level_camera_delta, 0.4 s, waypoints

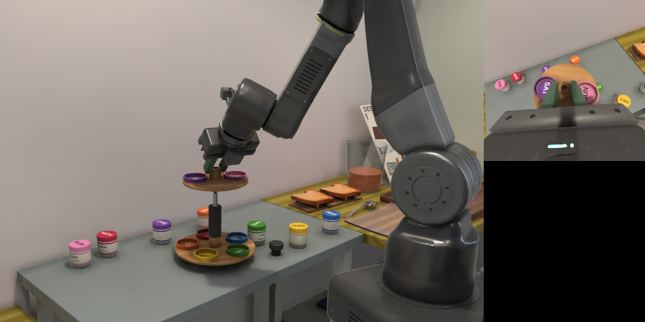R -53 303 1152, -31 71 64, 90 0 44, 26. Camera 1309, 0 24 97, 100 -1 0

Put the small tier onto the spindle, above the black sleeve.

R500506500500500500490
